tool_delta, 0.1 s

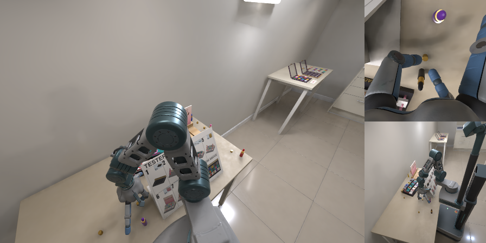R -224 697 262, 0 100 0, -100 0 -3, 27, tips 0 -23 158, 124 0 138, 0 23 157, -124 0 138. Base. Camera 759, 0 63 78, 100 0 0

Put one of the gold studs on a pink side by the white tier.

R499500512500500499501t500500500i500500500m500499500r500500500 B500500500
